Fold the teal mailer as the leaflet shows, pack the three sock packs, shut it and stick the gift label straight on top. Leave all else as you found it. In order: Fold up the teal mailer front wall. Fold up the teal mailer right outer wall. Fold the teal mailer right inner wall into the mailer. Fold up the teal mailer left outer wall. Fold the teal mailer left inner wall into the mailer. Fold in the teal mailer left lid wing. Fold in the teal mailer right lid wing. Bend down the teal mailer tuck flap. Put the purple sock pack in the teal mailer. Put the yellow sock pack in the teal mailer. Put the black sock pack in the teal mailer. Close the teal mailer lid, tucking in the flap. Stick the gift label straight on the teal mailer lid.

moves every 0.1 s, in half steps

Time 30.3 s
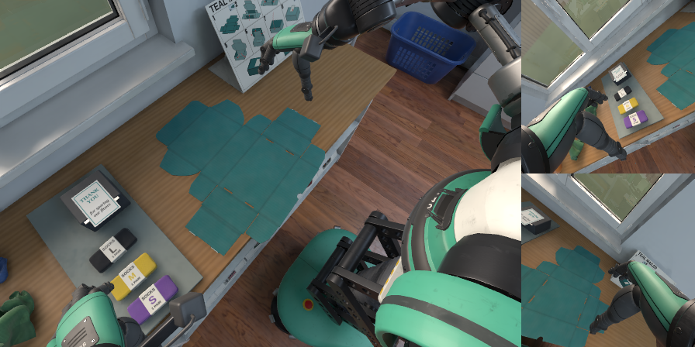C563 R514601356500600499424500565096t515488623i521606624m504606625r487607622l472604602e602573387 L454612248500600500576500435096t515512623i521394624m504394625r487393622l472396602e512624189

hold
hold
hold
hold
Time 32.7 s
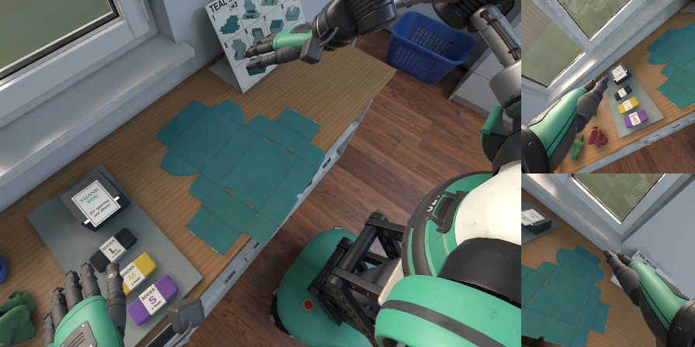C563 R514600355500600500424500565031t561600576i527643597m505650606r483643599l462619591e602573387 L454612247500600500576500435030t556396574i527356597m505347602r482355598l460380588e512624189

Rt493504498i500499500
Rt495503499i500501499m500503497l499503496 L499504502
Rt498502499i500501499 L495522511499498497500
L489548523500496496500e505520513
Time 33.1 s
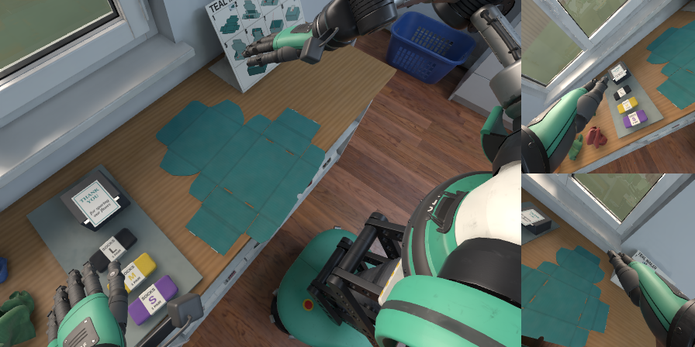C563 R514600355500600500424500565030t556604575i527644597m504653602r482645597l461619590e602573387 L453615248501600500577499436030t556396574i527356597m505347602r482355598l460380588e512625189

Rt501500500 L486576538499494493500e508534524
Rt499500500 L489600555499496493500e514544531
L498618570497496492500e519550535
L509632584497498492500e523554544
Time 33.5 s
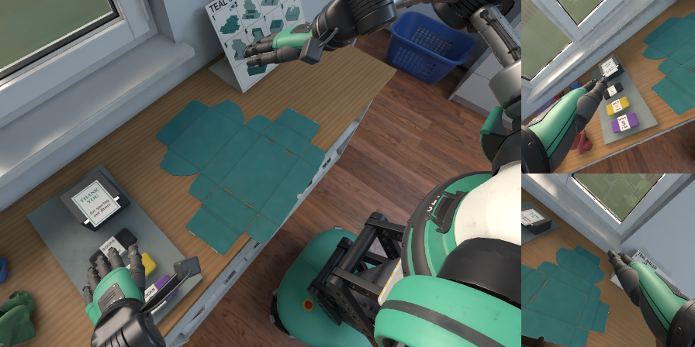C563 R514600355500600500424500565030t555604574i527644597m504653602r482645597l461619590e602573387 L451637260508600498579493439030t556396574i527356597m505347602r482355598l460379588e515633194

L522636597495502496500e528556549
L539632608496506498500e531554550
L554622610497510501500e531550550
L564604608498512504500e532544549
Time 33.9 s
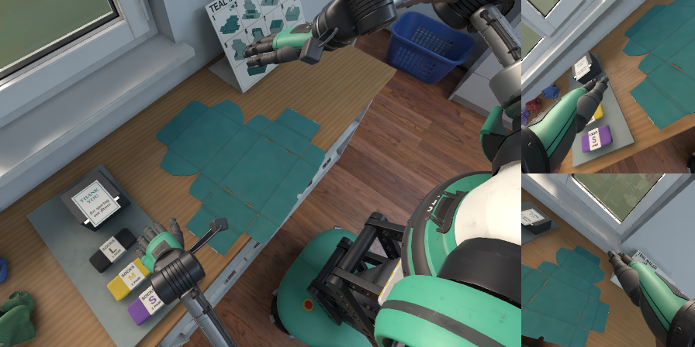C563 R514600355500600500424500565030t555604574i527644597m504653602r482645597l461619590e602573387 L459664282510599494575489435030t556396574i527356597m505347602r482355598l460379588e520644205

L566582598500512504500e530536543
L560560584502512505500e526526534
L546540562503510504500e519518525
L529522536503506504500
